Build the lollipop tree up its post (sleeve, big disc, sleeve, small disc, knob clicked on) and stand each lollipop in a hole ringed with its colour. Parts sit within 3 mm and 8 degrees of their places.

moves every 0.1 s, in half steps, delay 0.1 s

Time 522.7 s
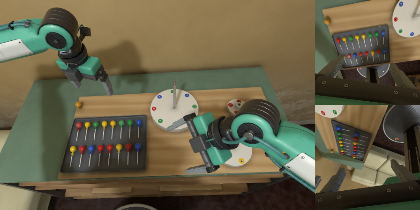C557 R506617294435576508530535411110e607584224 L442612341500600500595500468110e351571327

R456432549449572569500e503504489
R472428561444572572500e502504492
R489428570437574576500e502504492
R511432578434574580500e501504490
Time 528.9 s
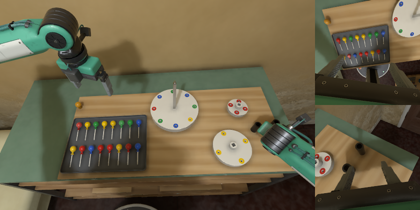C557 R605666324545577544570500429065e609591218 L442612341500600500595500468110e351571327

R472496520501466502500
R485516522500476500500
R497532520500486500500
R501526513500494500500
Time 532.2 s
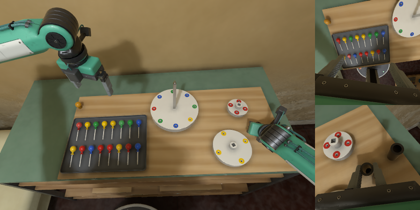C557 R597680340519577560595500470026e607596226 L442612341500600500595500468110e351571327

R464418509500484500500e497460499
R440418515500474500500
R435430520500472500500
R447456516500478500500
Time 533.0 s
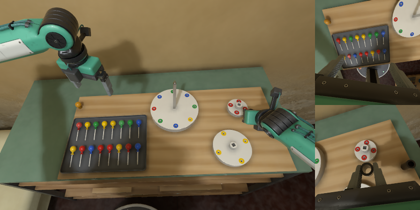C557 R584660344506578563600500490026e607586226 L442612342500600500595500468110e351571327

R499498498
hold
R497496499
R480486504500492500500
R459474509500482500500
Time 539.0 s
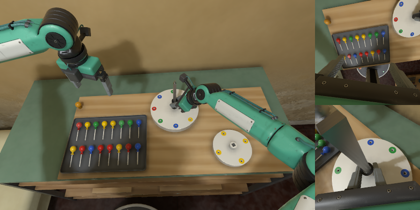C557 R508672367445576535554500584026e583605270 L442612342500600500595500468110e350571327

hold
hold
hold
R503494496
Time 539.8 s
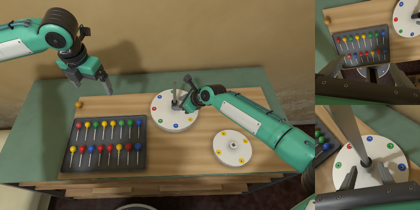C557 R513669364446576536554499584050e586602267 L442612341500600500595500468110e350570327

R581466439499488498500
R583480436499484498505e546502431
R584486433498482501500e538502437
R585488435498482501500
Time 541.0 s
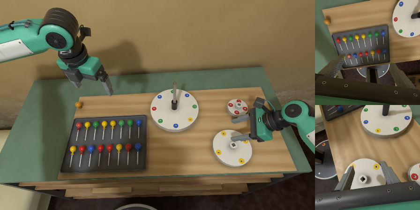C557 R565660324439578515523499597064e608601225 L442611341500600500595500468110e350571327

R538524458500488500500e504510482
R510534476499492498500e500508500
R495528491
hold
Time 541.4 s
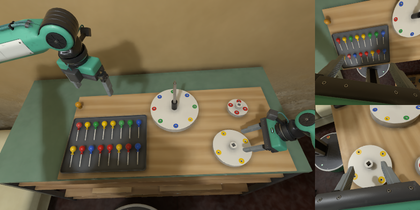C557 R572666316438578510515499599064e609602219 L442612341500600500595500468110e350571327

hold
hold
hold
R499498498
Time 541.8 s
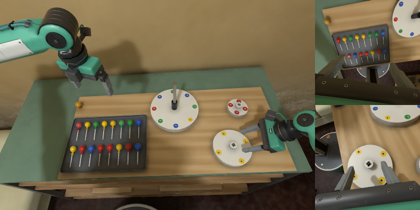C557 R572666316438578510515500599064e609603220 L442612341500600500595500468110e351571327

R496506500500500500494
R491522500
R482540501500500500485
R479554503
R476554502503500501491
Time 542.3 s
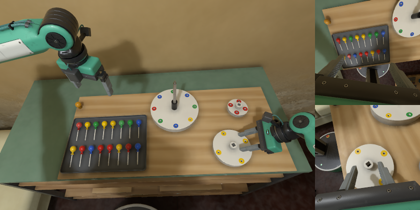C557 R570670316438578510515500599048e608604221 L442612341500600500595500468110e351571327

R477542504
R482524501
R488512500
hold
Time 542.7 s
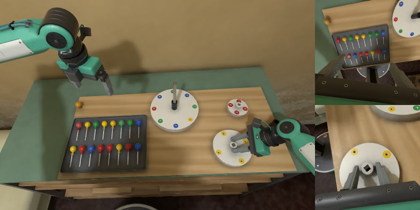C557 R566680317438578510515499599039e608608223 L442612341500600500595500468110e351571327

hold
R499498498499500498460
hold
R497498499500500500500
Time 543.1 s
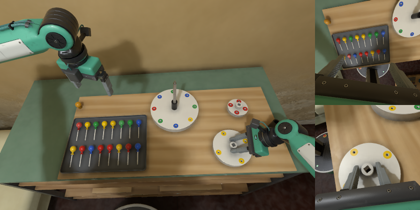C557 R566681317438578510515499599032e608609223 L442612341500600500595500468110e351571327

hold
R497492499
R496468500e500486504
R492438502501502502500e503478496
R478412505502504508500e503476494
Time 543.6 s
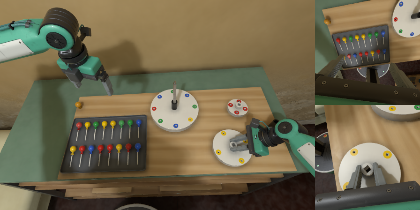C557 R565679317438578510515499599027e608608223 L442612342500600500595500468110e351571327

R462400510502506515500e502480499
R459412513503506517500e500486504
R464436513503506514500
R479468507
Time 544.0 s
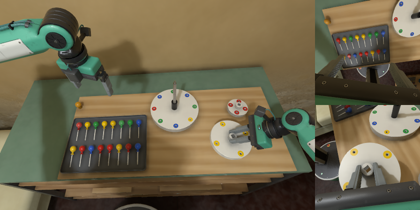C557 R560661320433573514519499598027e608603221 L442612341500600500595500468110e350571327

R492486502500502504500
R497496499
hold
hold
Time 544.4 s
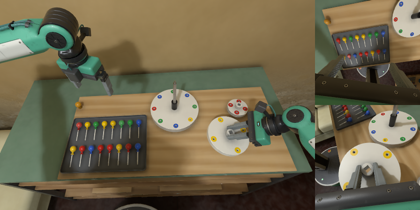C557 R557657321430570516521499598027e608603221 L442612341500600500595500468110e351571327

hold
hold
R496496497
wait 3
R486476503503502505500
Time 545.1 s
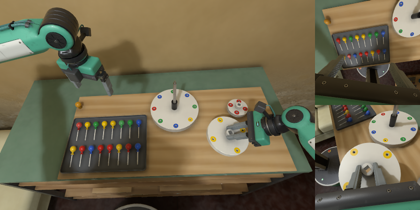C557 R557657321430570516521499598027e608603221 L442612341500600500595500468110e351571327

R469454510503506510500
R450432521504508516500
R435420531505510518500e496488521
R428418543503512514500e493480536
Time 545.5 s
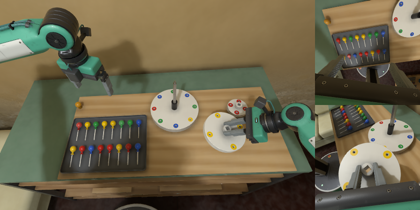C557 R551649323426565519524499597027e608602222 L442612341500600500595500468110e351571327

R426422552502514508500e489476550
R428432560501514502500e483478560
R430438564500514496500e475466574
R433448569497512490500e468458579
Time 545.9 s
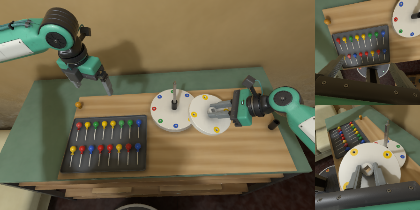C557 R537634334425560528534499594027e606598230 L442611341500600500595500468110e351571327

R433452574494512485500e458452590
R434456580492512482500e445442599
R436464579490512478500e435438598
R438474573493512479500e431446591
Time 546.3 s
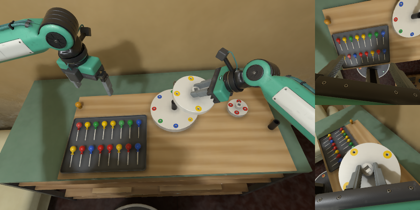C557 R523625350433568531541499591027e598587248 L442612341500600500595500468110e351571327

R440486565493510483500e431458582
R448500550496506489500
R458510532499504494500
R476512514499502498500
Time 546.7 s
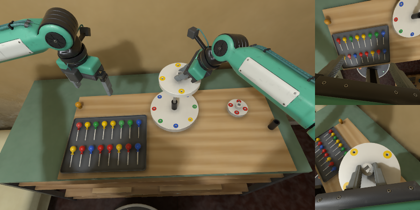C557 R511621365444577531547499588027e585578265 L442612342500600500595500468110e350571327

hold
R501496497
hold
hold
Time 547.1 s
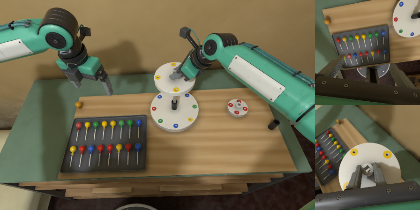C557 R508623367445578531548499588027e582578268 L442612341500600500595500468110e350571327

hold
R503496496
hold
R503496496
hold
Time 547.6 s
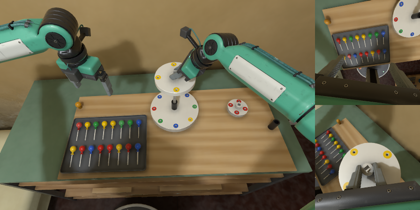C557 R508623367445578531548499588027e583578267 L442612342500600500595500468110e350571327

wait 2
R501500497
R501504497
R501508497
R498508497
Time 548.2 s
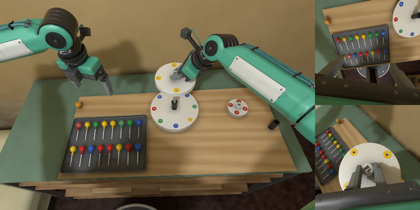C557 R508624367445578531548499588027e583578267 L442612341500600500595500468110e350571327

R498508497
R501508497
R501508497
R501508497
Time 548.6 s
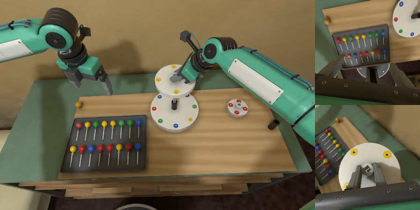C557 R508627367445578531548499588027e583580268 L442612342500600500595500468110e350571327

R500510496
R500510496
R501508497
R501506497
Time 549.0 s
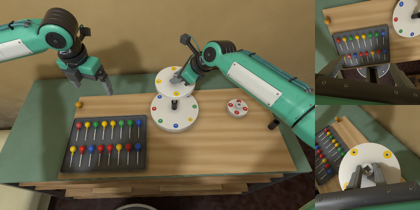C557 R508629367445577531548499588027e583581268 L442612342500600500595500468110e350571327

hold
hold
R501500497
R501524497e495506507
R501552497
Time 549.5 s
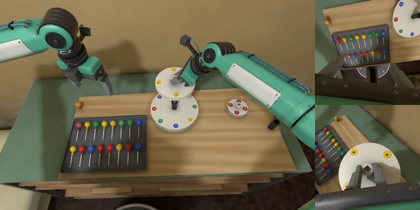C557 R508630367445578531548499588027e583582268 L442612341500600500595500468110e350571327

R501572497
R501580497
R501582497e495544512
R503580496502500499500e496542509
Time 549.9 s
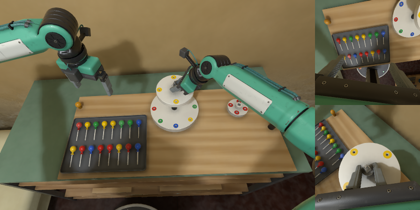C557 R508644367445578531548499588027e583588269 L442612342500600500595500468110e350571327

R503566498e494538510
R503550496e492530511
R503528496
R501510497500500500517
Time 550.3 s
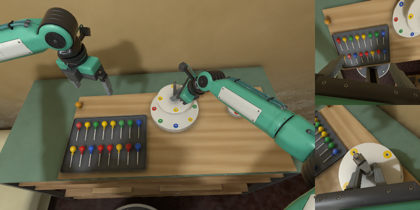C557 R508659367445578531548499588027e583595270 L442612341500600500595500468110e350571327

R502498499
R501498497
hold
R503496496
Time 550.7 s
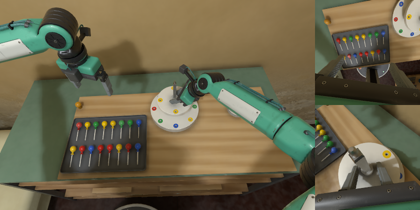C557 R509661367445578531548499588044e583596270 L442612341500600500595500468110e350571327

R518478488
R540462478499502498507
R570458470498510497500e538472454
R593468466496518493500e542466444
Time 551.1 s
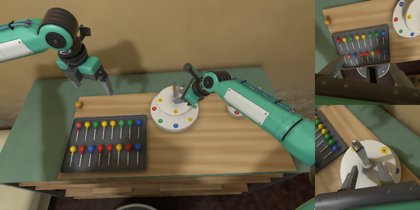C557 R514656364446578531549499587051e585594267 L442612342500600500595500468110e350571327

R608482468495526491500e539468446
R612496472491532489500e534470447
R613506474491536489500e528476452
R612508475490536490505e525480454
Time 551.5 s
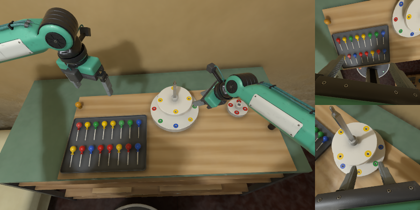C557 R537653358458583538565499576051e594587255 L442612341500600500595500468110e350571327

R612508472490536490500e521480459
R612508472487536489500e516482463
R612506472488536491500e514484467
R611506473488536491500
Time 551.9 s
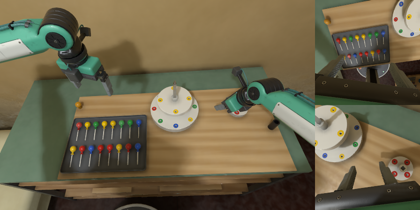C557 R560655352474588540583499556056e599582245 L442612341500600500595500468110e350571327

R611506473486536492500
R612508470486536492509
R610506471487536493500e506494483
R609506469486538496500
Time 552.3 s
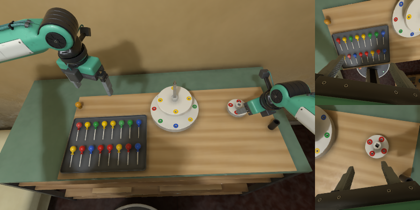C557 R584657346489593536594499533065e602581238 L442612341500600500595500468110e350571327

R607506470486536496500e507516492
R605512471486534496500
R597520473487532498500
R587526479488530500500
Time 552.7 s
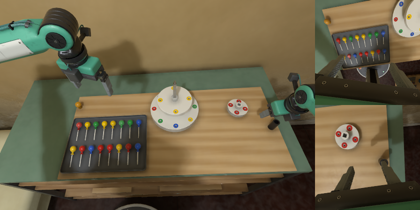C557 R606660340499596529600499508065e604583234 L442612341500600500595500468110e350571327

R558538489490520499500
R529542498495510498500
R507530501499504498500
hold
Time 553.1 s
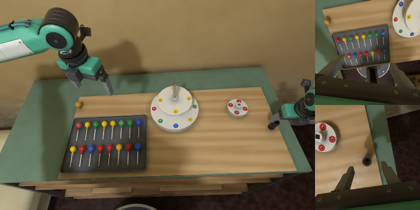C557 R617668338502597523600499496065e603587237 L442612341500600500595500468110e350571327

hold
hold
hold
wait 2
R496496500
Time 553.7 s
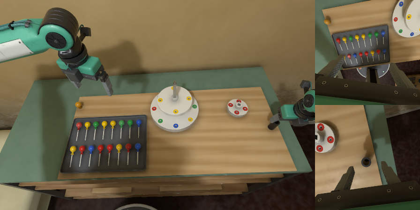C557 R617669338502597523600499495065e603588237 L442612341500600500595500468110e350571327

hold
hold
hold
R497524504500500500488e493510520
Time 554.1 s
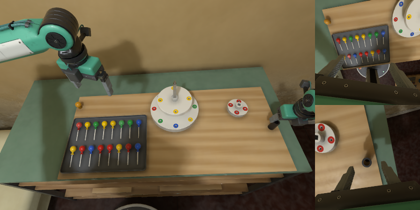C557 R617668339502597523600499495065e603588237 L442612341500600500595500468110e350571327

R497548506498500501475e489518529
R496558509
R497550506
R497532504
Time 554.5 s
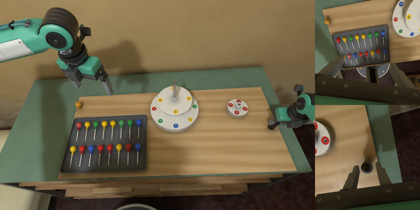C557 R616678340502597522600499495040e602590241 L442612342500600500595500468110e350571327

R498512501
hold
hold
R497496499500500500460
hold
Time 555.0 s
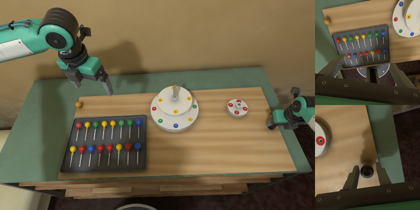C557 R616681341502597522600499495040e601593243 L442612341500600500595500468110e350571327

hold
hold
R499492498
R496468497
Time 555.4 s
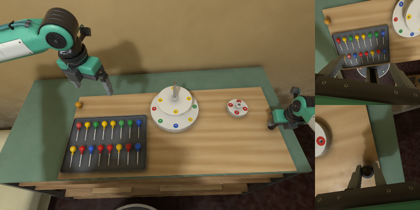C557 R616681341502597522600499495026e601593243 L442612341500600500595500468110e350571327

R488440500
R461422503e497458495
R436422508e493456504
R431438511e490464508
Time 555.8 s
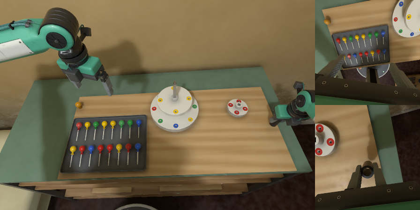C557 R613671341502597523600500495026e602588241 L442612341500600500595500468110e350571327

R443462509e491480512
R468482504
R488492500
hold
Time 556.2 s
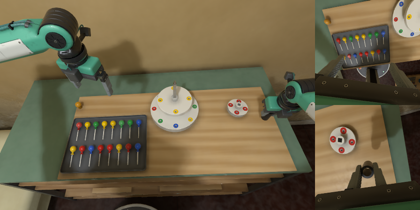C557 R602662344502597522600499495026e601582242 L442612341500600500595500468110e350571327

hold
hold
hold
R478488501
